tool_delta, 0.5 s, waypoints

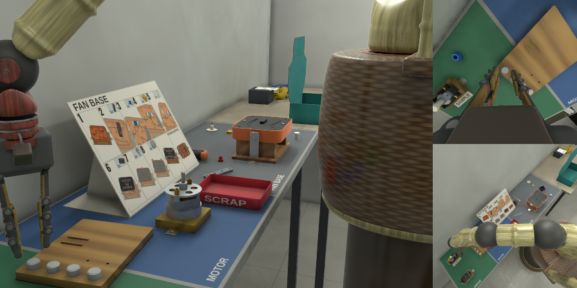R -306 343 651, 0 100 0, 86 0 50, 30. Base. Camera 414, 0 27 96, 100 0 0

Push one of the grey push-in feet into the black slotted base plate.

R500500532
